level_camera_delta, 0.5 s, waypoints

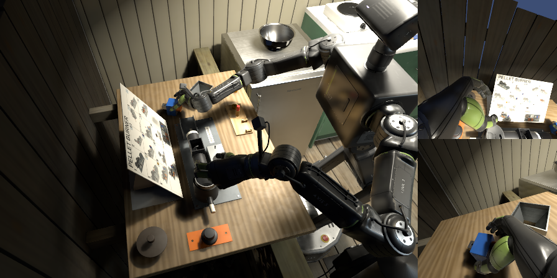R -166 905 977, -76 64 13, 18 2 98, 77, tips 15 1 124, 21 92 125, 4 93 125, -13 93 122, -27 94 108. L -1 631 446, -38 64 67, 87 0 49, 46, tips 15 -16 124, 23 -77 126, 6 -78 125, -10 -40 66, -22 -39 60. Base. Camera 970, 0 77 64, 100 0 0

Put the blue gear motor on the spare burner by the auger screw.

R493518501500500500500t500500500i500500500m500500500r500500500l499501500 L500500500500500500501t500500500m500499500r500500499l500500499 B500500500
